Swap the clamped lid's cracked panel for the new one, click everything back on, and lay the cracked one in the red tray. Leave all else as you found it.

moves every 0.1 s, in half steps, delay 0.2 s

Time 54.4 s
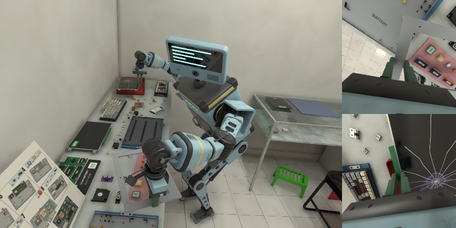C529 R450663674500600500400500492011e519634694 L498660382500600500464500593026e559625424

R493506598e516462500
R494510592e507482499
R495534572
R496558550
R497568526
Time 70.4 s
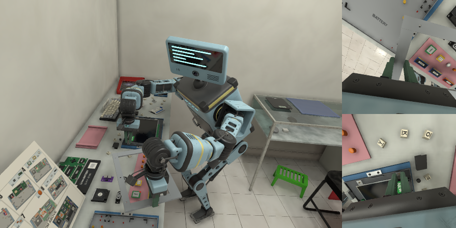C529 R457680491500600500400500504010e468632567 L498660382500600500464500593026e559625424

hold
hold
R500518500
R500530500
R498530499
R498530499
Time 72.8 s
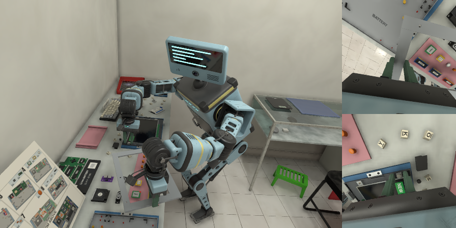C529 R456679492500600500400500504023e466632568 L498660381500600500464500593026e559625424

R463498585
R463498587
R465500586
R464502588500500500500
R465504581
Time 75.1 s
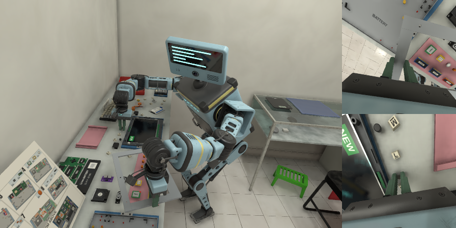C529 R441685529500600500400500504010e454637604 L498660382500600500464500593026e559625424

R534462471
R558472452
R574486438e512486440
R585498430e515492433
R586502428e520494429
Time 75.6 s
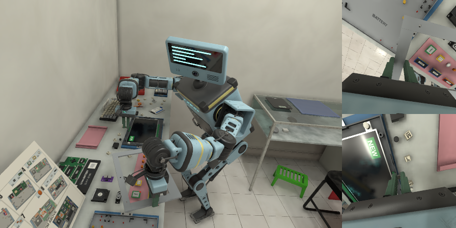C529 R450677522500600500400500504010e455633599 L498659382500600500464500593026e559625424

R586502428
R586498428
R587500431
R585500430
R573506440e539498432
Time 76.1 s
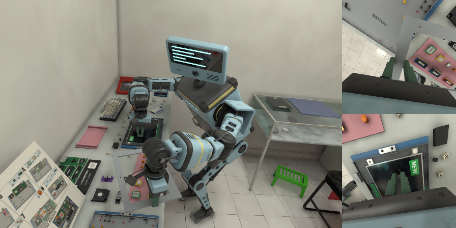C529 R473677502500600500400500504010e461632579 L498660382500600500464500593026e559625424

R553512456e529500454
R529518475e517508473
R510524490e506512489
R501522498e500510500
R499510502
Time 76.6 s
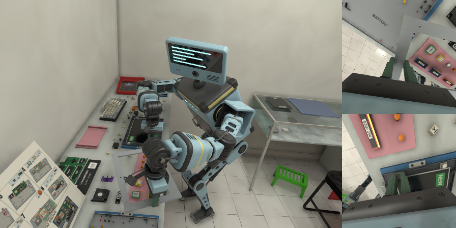C529 R487680490500600500400500504010e470632564 L498660382500600500464500593026e559625424

hold
hold
hold
R498518499
R498530499
R497530501
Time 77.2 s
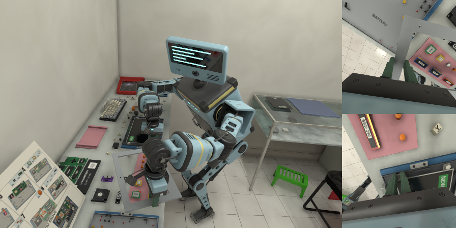C529 R488681490500600500400500504010e470633564 L498659382500600500464500593026e559625424

hold
hold
hold
R496514498
R496500498
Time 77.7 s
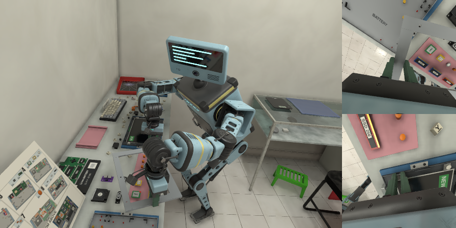C529 R488682490500600500400500504010e470634564 L498659382500600500464500593026e559625424

R498496499
hold
hold
R496496498500500500513
hold
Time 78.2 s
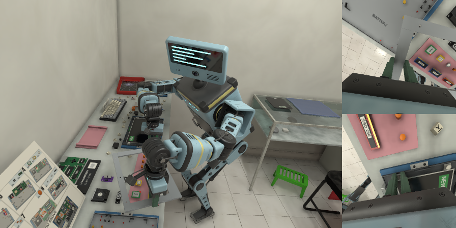C529 R488682490500600500400500504010e470634563 L498659382500600500464500593026e559625424

R499498502
hold
R499494502
R500486500
R488482514
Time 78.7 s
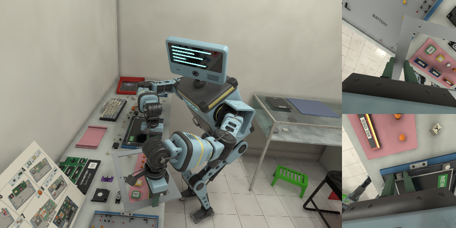C529 R487681490500600500400500504023e470633564 L498659382500600500464500593026e559625424

R465488540
R444494563e459496569
R434498576e455496583
R431498581
R431500581
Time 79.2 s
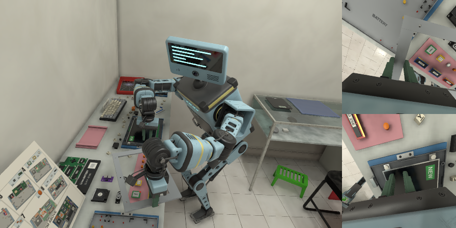C529 R479678500500600500400500504023e465632572 L498660382500600500464500593026e559625424

R431502581
R429500582500500500500
R429500582e482500588
R430500583e488500586
R431500581e493498580
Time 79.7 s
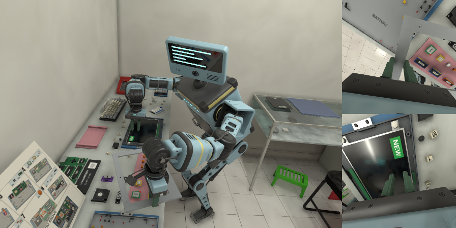C529 R458678524500600499400500504023e455633600 L498659382500600500464500593026e559625424

R430500580
R441510568
R458528548
R477536526
R492534511
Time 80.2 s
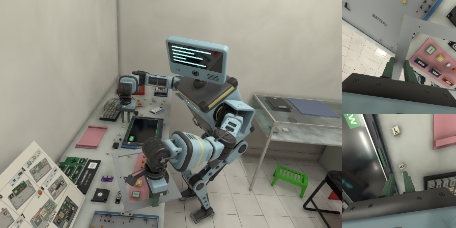C529 R443681543500600500400500504023e454635618 L498659382500600500464500593026e559625424

R499522502
R501510498
hold
hold
hold
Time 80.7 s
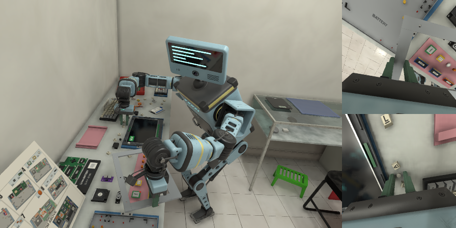C529 R441686545500600500400500504023e454638620 L498659382500600500464500593026e559625424

hold
hold
hold
R500500500500500500477
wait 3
R500490500
R500474500
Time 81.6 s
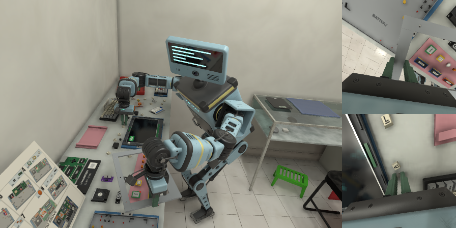C529 R441686545500600500400500504010e454638620 L498659382500600500464500593026e559625424

R512462504
R532462513
R557472524e503482524
R579486531e504488534
R590498535e505494532
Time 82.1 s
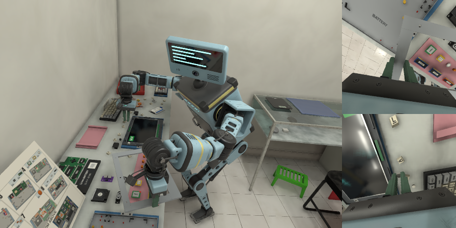C529 R448678547499600500400499504010e455634622 L498660381500600500464500593026e559625424

R592500536
R592500536
R592500536
R592502536
R590502535
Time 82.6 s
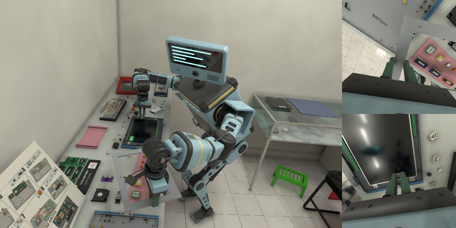C529 R470677555499600500400499504010e456633629 L498659382500600500464500593026e559625424

R576504527e501492498
R553512519
R528520511
R512526504
R502522501
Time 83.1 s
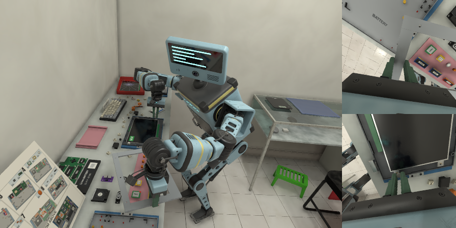C529 R489679562499600500400499504010e456633631 L498660382500600500464500593026e559625424

R500510500
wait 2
R498516499
R498528499
R498530499
hold
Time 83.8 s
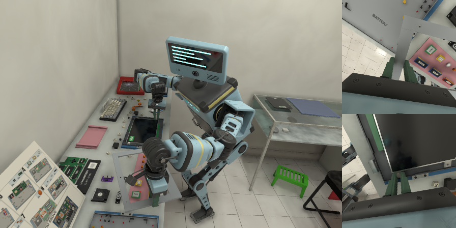C529 R490682563500600500400500504010e456635631 L498659382500600500464500593026e559625424

hold
R497528501501500498500
hold
R497526501
R497514501
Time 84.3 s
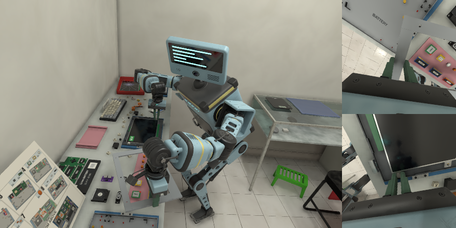C529 R490682563500600500400500504010e456635631 L499659382500600500464500593026e559625424

R497500501
R498496499
hold
hold
hold
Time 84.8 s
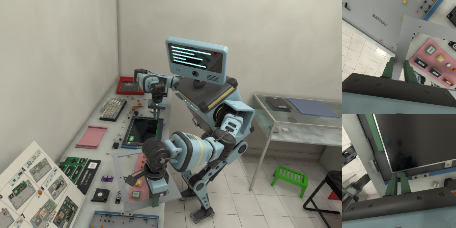C529 R490682563500600500400500504010e456635631 L498660381500600500464500593026e559625424

R497496501500500500513
hold
R500498500
hold
R500500500
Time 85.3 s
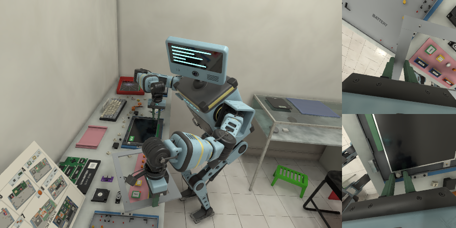C529 R490682563500600500400500504023e456635631 L498659382500600500464500593026e559625424

R500492500
R496482500
R469484499
R438490501
R416496500e509500530
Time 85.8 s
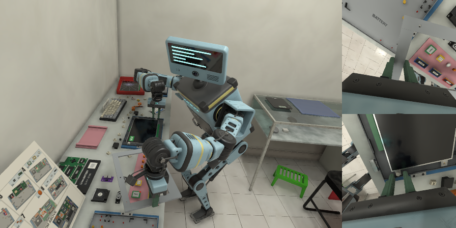C529 R487679562500600500400500504023e456634632 L498659381500600500464500593026e559625424

R405498499e508498527
R401500499499500502500
R402502502
R402502500
R401500499
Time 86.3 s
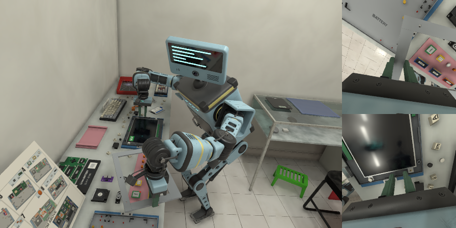C529 R463678563500600500400500504023e458635638 L498660382500600500464500593026e559625424

R401500499
R407504500e496496486
R432518500
R460530499
R483534498
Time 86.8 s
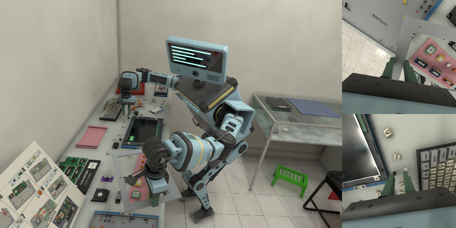C529 R440679563501600500400501504023e458636637 L498660382500600500464500593026e559625424

R494528499
R500518500
hold
hold
hold
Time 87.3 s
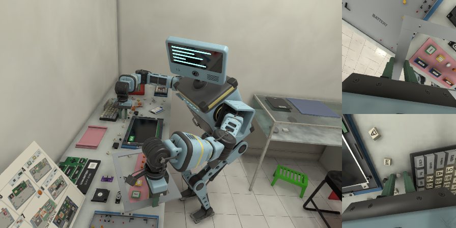C529 R436686563500600500400500504023e457638636 L498659382500600500464500593026e559625424

hold
hold
hold
R500500500500500500477
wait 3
R500490500
R500474500
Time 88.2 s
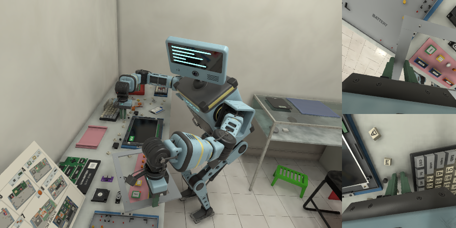C529 R436686563500600500400500504011e457638636 L498659382500600500464500593026e559625424

R516462500
R542462502
R571472504
R591486504e505492516
R588502504e504492509
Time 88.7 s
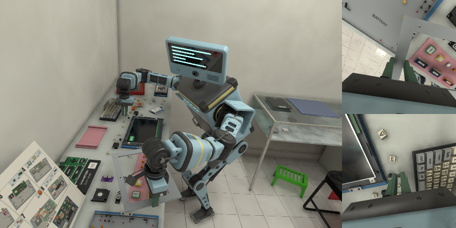C529 R440679563500600500400500504010e458636637 L498660381500600500464500593026e559625424

R566514504
R540522501
R516526500
R503520499
hold
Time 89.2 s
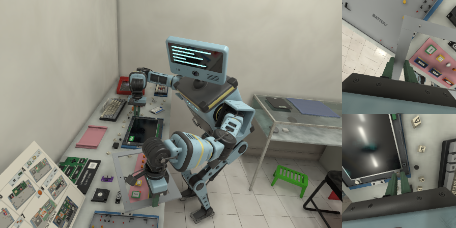C529 R459680564500600500400500504010e459636640 L498659382500600500464500593026e559625424

R500506500
hold
hold
R500518500
R500530500
R498530499
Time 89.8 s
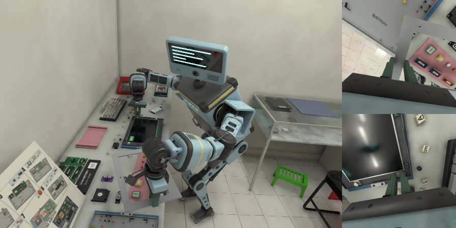C529 R459682564500600500400500504010e459637640 L498659382500600500464500593026e559625424

hold
hold
hold
R500514500
R498500499
R498496499
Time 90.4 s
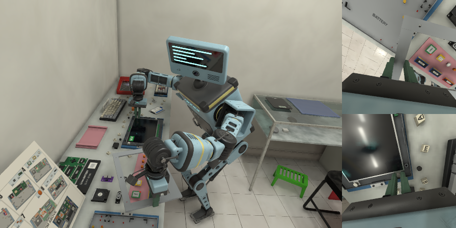C529 R459682564499600499400499504010e459637640 L499659382500600500464500593026e559625424

hold
hold
hold
R498496499500500500514
hold
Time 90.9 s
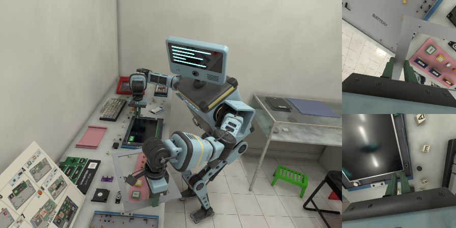C529 R459682564500600500400500504010e459637640 L498659382500600500464500593026e559625424

hold
hold
R500498500 L498500504
R502490501 L495500518500502500500
R503474499 L491502534500504500500
R503448499 L484502555502508501500
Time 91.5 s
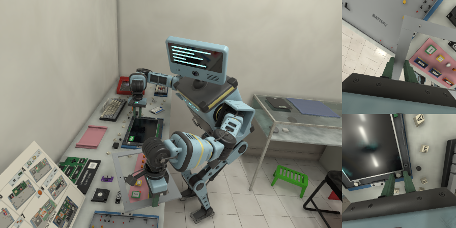C529 R459681564500600500400500504024e458636640 L498659382500600500465500593026e560625423

R504428500500502500500 L480502571502510501500e518504492
R512436499500510500500 L477502581502512501500e514502494
R519460499500520500500 L474504586502514501500e504504497
R516480500500530500500e500480496 L474504586502514501500e499504502
R510490499500536500500 L474502586502512501500
